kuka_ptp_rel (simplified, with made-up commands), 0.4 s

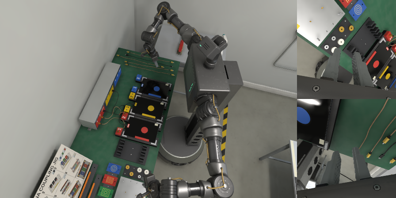R joints 100 60 -125 123 -67 12 -49, 313 -368 166, -35 16 -92, 26 -93 -25, 22. L joints 112 95 -105 98 -74 17 -65, 408 587 285, 35 -33 -88, 23 -88 42, 22. Torso joints 835. Base. Camera 440 757 1475, -4 -51 -86, -100 0 5

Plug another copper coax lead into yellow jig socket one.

R: PTP_REL {A1 -15.69, A2 2.23, A3 0.69, A4 -0.34, A5 0.27, A6 -4.08, A7 14.23}
L: PTP_REL {A1 0.01, A2 0.08, A3 0.03, A4 0.12, A5 -0.01, A6 -0.04, A7 0.04}
